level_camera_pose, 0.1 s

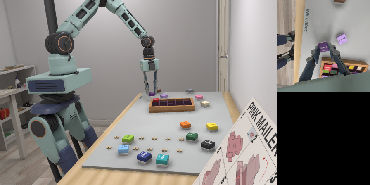R 48 331 1339, 0 100 0, 96 0 26, 33. Base. Camera 401, -2 24 97, 100 8 0
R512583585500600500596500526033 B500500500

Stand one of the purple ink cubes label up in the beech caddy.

R515577574500600499598500518025
